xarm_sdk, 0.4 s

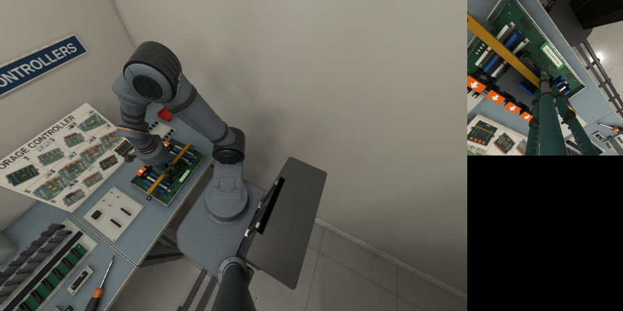R 395 -14 86, 1 0 -100, -100 -1 -1, 28. Base. Camera -32 109 752, 25 -44 -86, -87 -49 0
arm.set_servo_cartesian([394.6, -14.1, 86.2, -179.6, -0.1, -89.5])
arm.set_gripper_position(186)
base.move(0.0, 0.0, 0.0)

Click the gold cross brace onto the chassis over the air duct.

arm.set_servo_cartesian([395.5, -13.7, 71.7, -180.3, -0.1, -89.4])
arm.set_gripper_position(131)
